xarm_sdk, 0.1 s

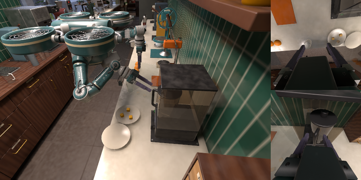R 427 -280 329, 85 -6 -52, -8 -100 0, 51. L 348 -19 340, 0 0 -100, 0 -100 0, 80. Camera 424 -892 798, -10 77 -63, 99 11 -3
right.set_servo_cartesian([427.4, -279.6, 329.3, -179.7, -58.4, -4.7])
right.set_gripper_position(537)
left.set_servo_cartesian([348.3, -19.4, 339.8, -179.9, 0.1, 0.0])
left.set_gripper_position(850)

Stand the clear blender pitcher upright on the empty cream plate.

right.set_servo_cartesian([424.4, -270.9, 292.2, -179.7, -53.1, -13.2])
left.set_servo_cartesian([348.2, -19.5, 340.1, -180.0, 0.0, 0.0])
